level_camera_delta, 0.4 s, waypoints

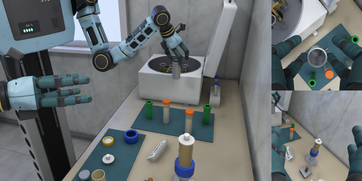R -136 202 427, 91 10 41, 42 -29 -86, 112, tips 19 -66 131, 19 66 131, -19 66 131, -19 -66 131. L 181 321 938, 41 88 24, 52 0 -86, 49, tips 19 32 131, 19 -33 131, -19 -23 135, -19 25 135. Base. Camera 602, -2 45 89, 100 5 0

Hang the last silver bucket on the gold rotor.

R500500500500500500500 L538474653501492499499t500500500i500501500m500512497r500488498 B500500500
